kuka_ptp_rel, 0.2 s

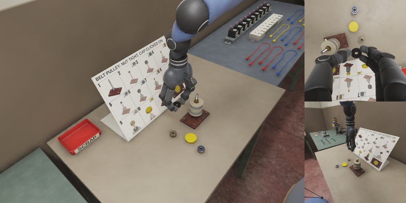R joints 135 34 -119 123 -69 29 106, 619 -141 159, 1 -1 -100, 35 94 -1, 22, tips 0 -22 176, 15 22 178, -15 23 178. Torso joints 541. Base. Camera 276 385 743, 49 -55 -67, -78 -62 -7

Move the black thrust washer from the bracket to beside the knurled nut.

PTP_REL {A1 -3.36, A2 -2.19, A3 -0.27, A4 -0.29, A5 1.90, A6 -3.33, A7 2.10}
GRIP(7.5)
SET_base({forward 0.0, left 0.0, turn_left -0.05})
